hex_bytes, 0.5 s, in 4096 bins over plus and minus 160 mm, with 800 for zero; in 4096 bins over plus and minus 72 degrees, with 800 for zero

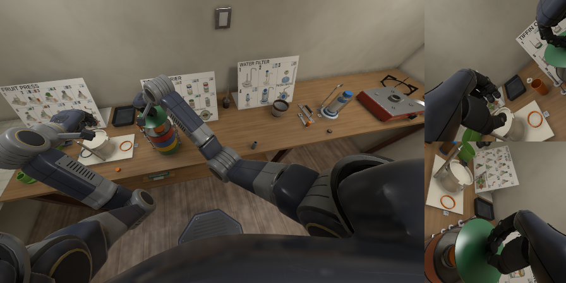R -268 457 438, -2 95 31, -94 -12 33, 15, tips 14 31 124, 24 61 125, 6 61 125, -10 43 56, -22 42 51. L -439 413 316, -17 94 30, 18 33 -93, 27, tips 15 -25 124, 21 -68 125, 4 -68 126, -12 -68 122, -27 -71 109. Base. Camera 744, 0 84 54, 100 0 0

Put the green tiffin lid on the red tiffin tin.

8C67A2A7B80382D805FD8800800800800800800800800800800800800800800800800800800800800800B72800800800800800800800800800800800800800800800800800800
